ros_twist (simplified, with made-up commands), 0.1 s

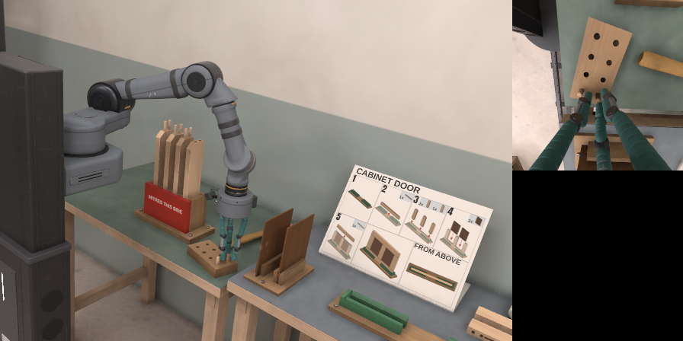R 346 -316 773, 0 0 -100, 69 72 0, 22. Base. Camera -655 -1073 1503, 77 54 -34, 60 -79 12

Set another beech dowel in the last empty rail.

twist: {linear: {x: 0.000, y: 0.000, z: 0.000}, angular: {x: 0.00, y: 0.00, z: 0.00}}
gripper: {position: 0.010}
cmd_vel: {linear: {x: 0.000, y: 0.000}, angular: {z: 0.00}}
